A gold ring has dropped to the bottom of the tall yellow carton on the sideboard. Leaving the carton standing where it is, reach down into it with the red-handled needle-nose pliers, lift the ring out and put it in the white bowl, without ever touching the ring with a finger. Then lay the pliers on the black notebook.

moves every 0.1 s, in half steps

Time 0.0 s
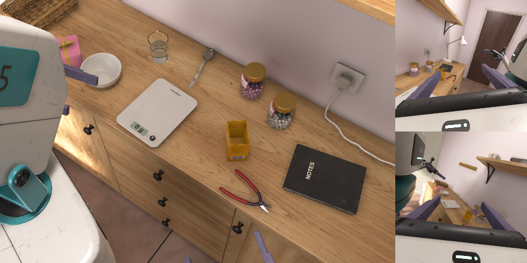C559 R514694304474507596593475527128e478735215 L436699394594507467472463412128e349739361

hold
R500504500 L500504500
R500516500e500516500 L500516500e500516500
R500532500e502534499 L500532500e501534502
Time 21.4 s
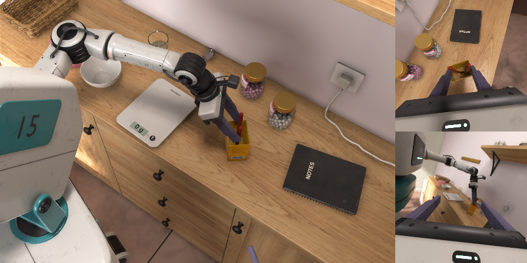C559 R514719304474507596593475527128e478761215 L532747400549587491487497401059e427690427

L500510500
L500508500
L500508500
hold
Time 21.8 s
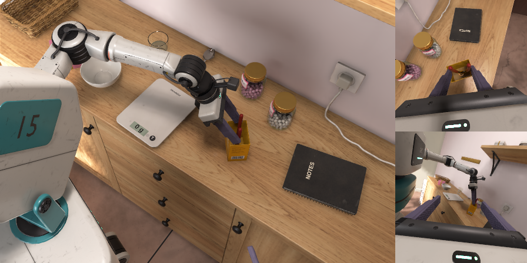C559 R514719304474507596593475527128e478761215 L532749400549586491487497401059e427691427

hold
L500504500500500500494
hold
hold
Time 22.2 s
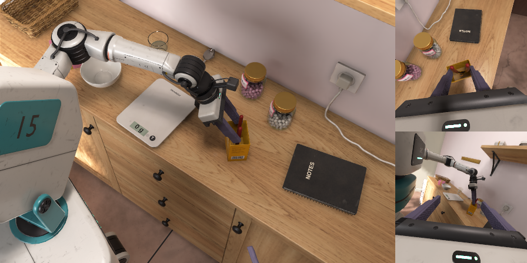C559 R514719304474507596593475527128e478761215 L532749400550586491487497401054e427691428

L498504501501500502494
hold
L500504500501500502494
hold
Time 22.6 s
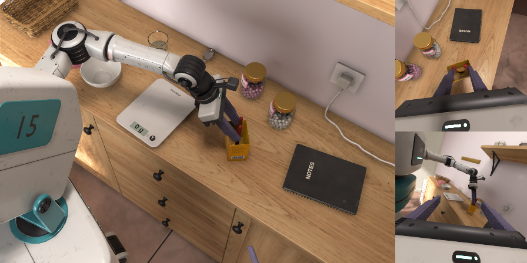C559 R514719304474507596593475527128e478761215 L532749400550586491487497401045e427690428

L500506500501500502494
hold
L500506500500500500494
L499504502
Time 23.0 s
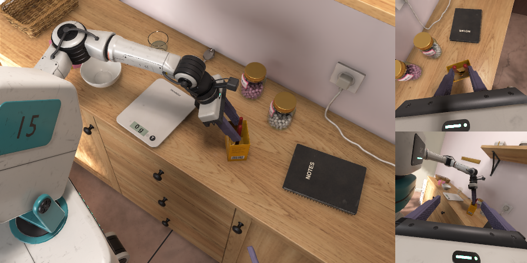C559 R514719304474507596593475527128e478761215 L532749400550586491487497401044e427690427

L501500502
L501490502
L501470502e503476495
L501446502500500500500e499472496
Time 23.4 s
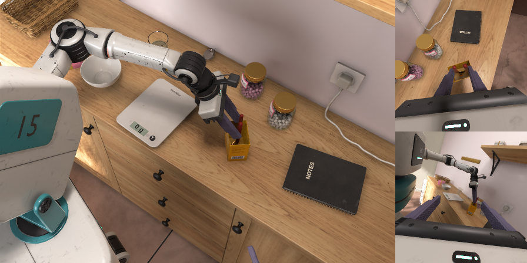C559 R514719304474507596593475527128e478761215 L532744400549586491487497401044e427688427

L499430504e498468494
L500420508
L501420510
L498428509
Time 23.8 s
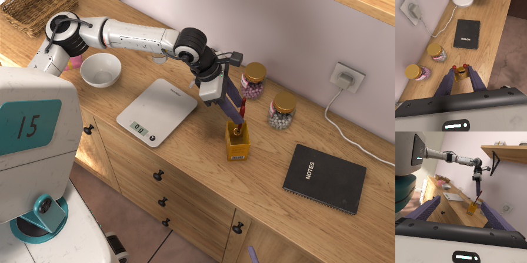C559 R514719304474507596593475527128e478761215 L532729402549587491487497401044e427681426

L498448507
L499470504
L501486502
hold
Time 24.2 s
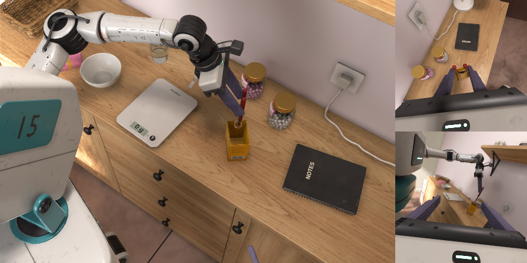C559 R514719304474507596593475527128e478761215 L532721403549587491487497401044e427678425

hold
hold
L493498504500498500500
L480494512500496500500
L463490523500490500500
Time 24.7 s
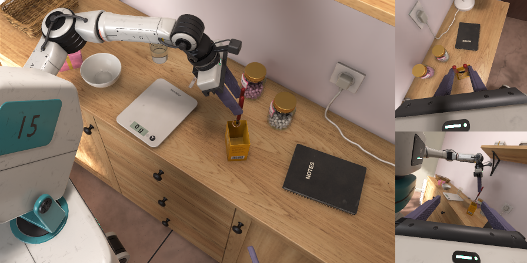C559 R514719304474507596593475527128e478761215 L530721404549587492488497401044e425678426

L445486534500486500500
L427484545500484500500
L413486553500480500500
L408490557500478500500
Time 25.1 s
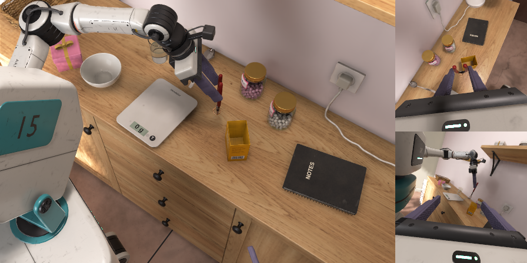C559 R514719304474507596593475527128e478761215 L515718413551586499501498400044e409678431

L407492555501478502500
L407494555501478502500e411506510
L408496557501478502500e408508505
L406500557501480502500
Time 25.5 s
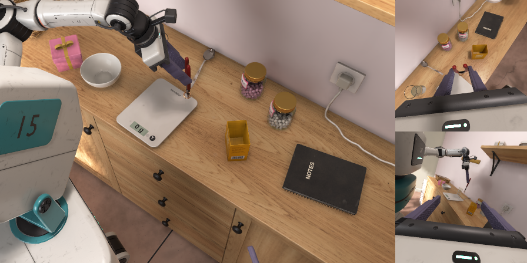C559 R514719304474507596593475527128e478760215 L494716426550586508518498402044e389680433

L406504557501478502500
L408504557500478500500
L408508557501478502500
L408512557502478501500
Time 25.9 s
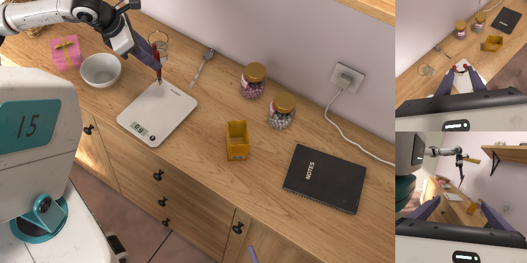C559 R514719304474507596593475527128e478761215 L473718439548586516535498406044e370687432

L407514555502478499500
L408518557500478500500
L410524556501478502500
L411530554501478502500
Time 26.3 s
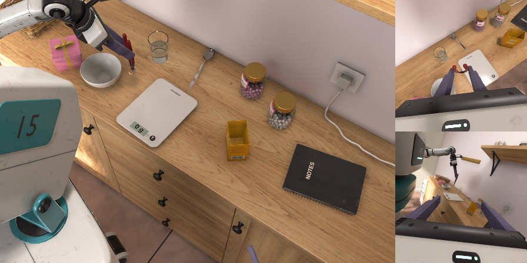C559 R514719304474507596593475527128e478761215 L452722451545586525550499413044e354695426

L413536553501478502500
L415546553501478502500
L422556549501478502500e449536458
L434562539502478499500e460536461
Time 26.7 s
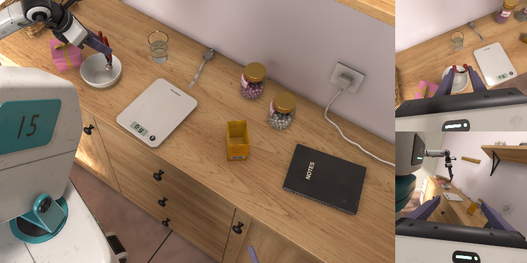C559 R514719304474507596593475527128e478761215 L433732462539586532564499423044e341703417

L448564531502480499500
L470558519500486500500
L486548508501492502500
L494532502
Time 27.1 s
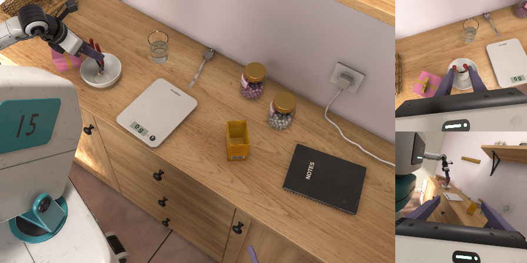C559 R514719304474507596593475527128e478760215 L425745467535586537572500431044e336707411

L500520500500500500510
L502512499499500498506
L500508500
L500498500
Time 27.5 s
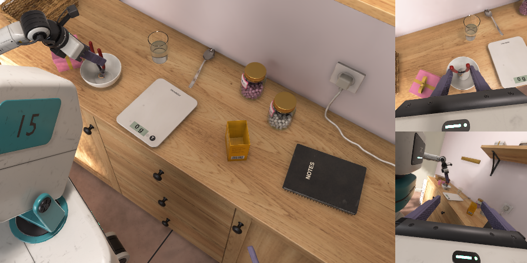C559 R514719304474507596593475527128e478760215 L425748467536586537572500431055e335707410

L500490500
L500484500
L499484498500500500494
L500488500
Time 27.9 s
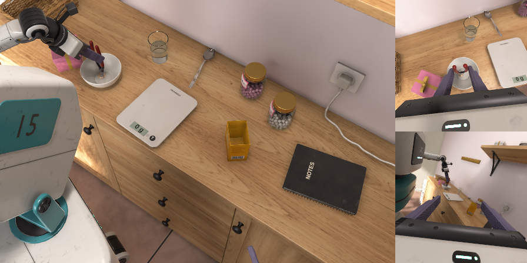C559 R514719304474507596593475527128e478760215 L425746467536586537572500431045e335707411

L501492502500500500494
L500496500
L500498500500500500494
L500500500
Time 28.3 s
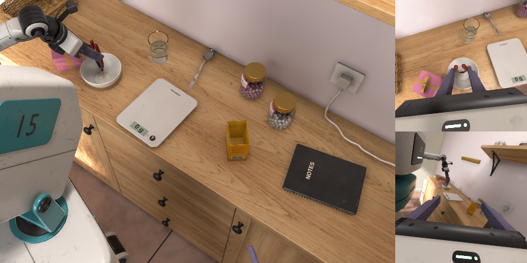C559 R514719304474507596593475527128e478760215 L425745467536586537572500431040e336707411

L500500500500500500494
L500498500500500500508
L500490500
L501476498
L507456496502504499500
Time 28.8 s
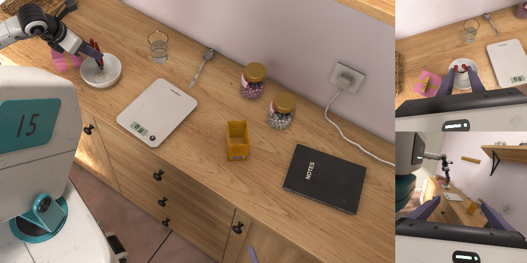C559 R514719304474507596593475527128e478760215 L425743467536586537572500431039e336707412

L516438491503506497500
L540430481505508495500
L566434467507512494500
L584448458507512494500
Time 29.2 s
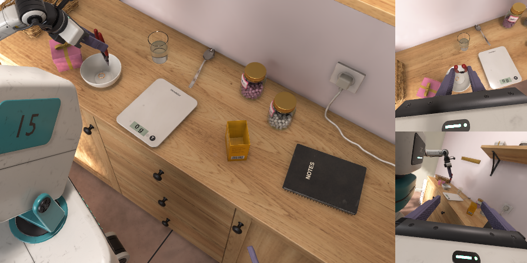C559 R514719304474507596593475527128e478760215 L434728463541583537567500426040e341703417

L593462454505512495500
L597472452504512493500
L599480452506512492500
L599486452506514492500
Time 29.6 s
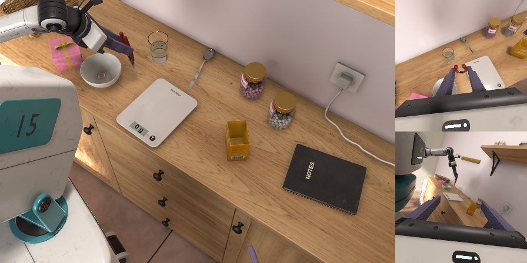C559 R514719304474507596593475527128e478760215 L455721452548580537561501421040e354695426

L598488450504514491500
L598490450504512491500e565464524
L598494450506512492500
L599494452506512492500
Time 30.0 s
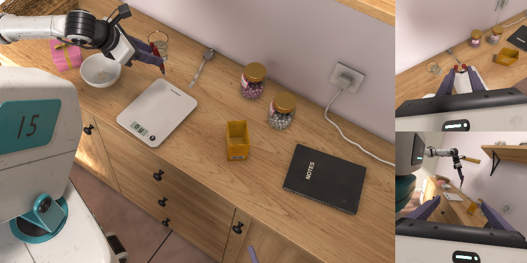C559 R514719304474507596593475527128e478761215 L478719441556575535553501415040e369688432

L598498450504512491500
L599498452504514491500
L600500449504514491500
L600502449504512491500e584484502
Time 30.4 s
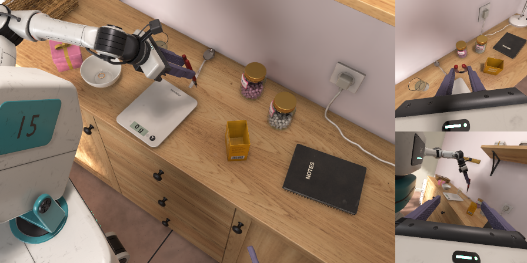C559 R514719304474507596593475527128e478761215 L500719430563571531544500410040e388683434

L599502452504512491500e584484495
L599504452504512491500e583490492
L599506452504512491500
L597506452504512491500
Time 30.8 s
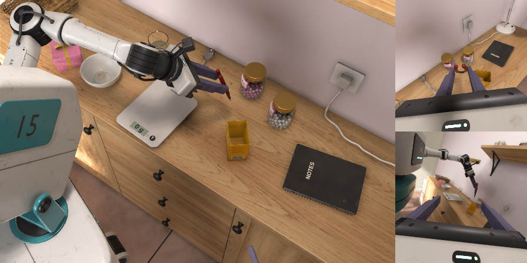C559 R514719304474507596593475527128e478760215 L523721419570566527536500407040e407681432

L597506452504512491500
L599510452504512491500e578506474
L599512452502512491500
L597512452502512491500
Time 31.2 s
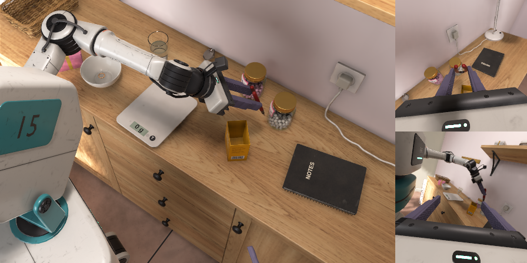C559 R514719304474507596593475527128e478761215 L545723408576561521527500404040e426683426

L597514452503514489500
L597518452503514489500
L595520455501512489500e572520451
L595522455502510491500e566524446
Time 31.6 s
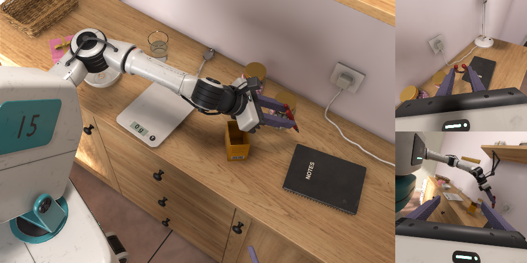C559 R514719304474507596593475527128e478761215 L566727396582556514517500401040e442688417

L593524454502512491500e568530440
L593530454501512489500
L589534455501512489500
L580540459502510491500
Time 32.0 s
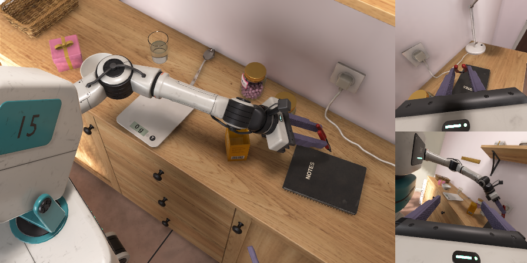C559 R514719304474507596593475527128e478761215 L587734385586550506508499400040e457696402

L567544465502508491500
L550550470502508491500
L528556476500508494500
L495558489500506500500
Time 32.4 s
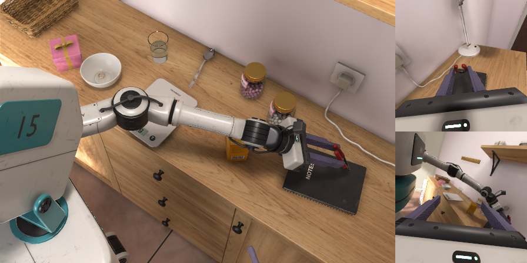C559 R514719304474507596593475527128e478761215 L598745377589546500501500400040e464706388

L466558499502504506500
L451560503500502516500
L447566502499500527500
L456570500500500531508
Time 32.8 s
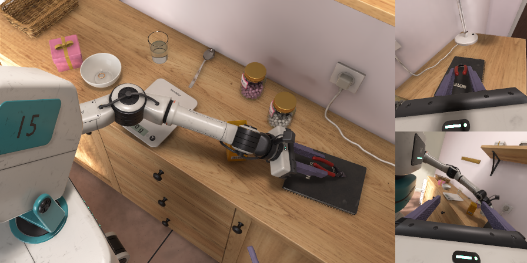C559 R514719304474507596593475527128e478761215 L589759377583555499499500400040e461708394

L469568500502500529540
L484552500500500523540
L492532500500500515540
L496514499500500506540
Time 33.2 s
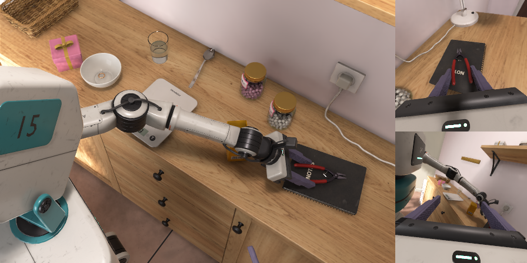C559 R514719304474507596593475527128e478761215 L585770377574568499499500400060e463711390

L498502501501500502530
hold
hold
hold
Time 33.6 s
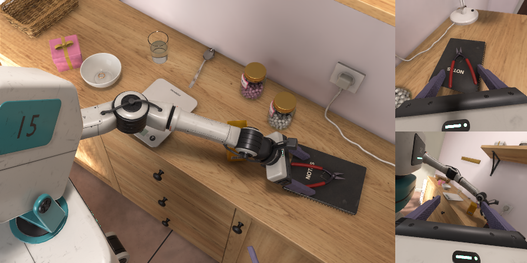C559 R514719304474507596593475527128e478761215 L584771377572569499499500400102e463711390

hold
L500490500
L500478500
L496460501
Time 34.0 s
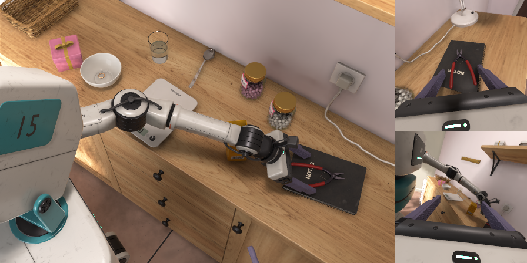C559 R514719304474507596593475527128e478761215 L584768377572569499499500400102e463709391

L490444501
L480426501e483446538
Re499498498 L471418500
L467426501
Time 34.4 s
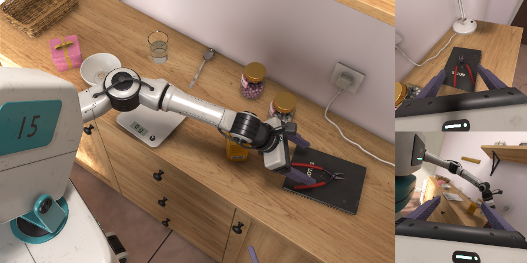C559 R514719304474507596593475527128e478761215 L579750377573569499499500400102e459699398

L469442500
L475464501
L484478500
L493490498
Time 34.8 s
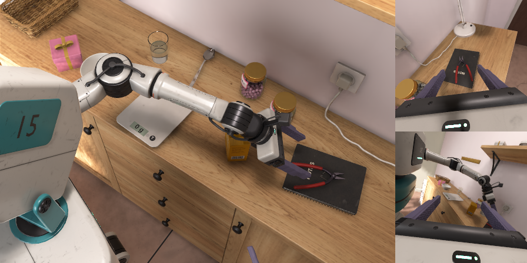C559 R514719304474507596593475527128e478760215 L574743377573569499499500400102e455692403

hold
hold
hold
hold
